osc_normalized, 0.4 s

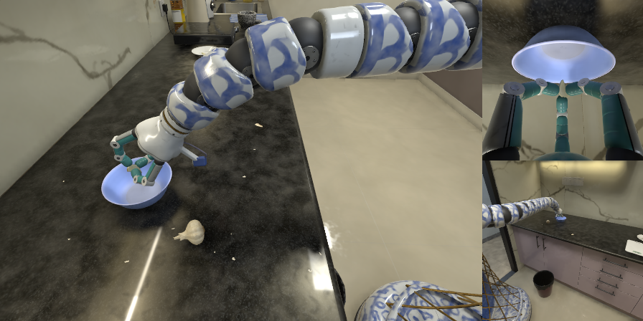R 803 582 929, 47 53 -70, -41 84 36, 12, tips 0 -14 132, 12 7 132, -12 6 132. Camera 382 658 1272, 55 -50 -66, -67 -74 0

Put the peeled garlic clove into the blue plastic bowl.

[0.006, 0.014, -0.120, -0.012, -0.008, 0.010, 0.85, 0.000, -0.019, 0.010, 0.016, 0.022, 0.016, -0.012, 0.011, 0.007]
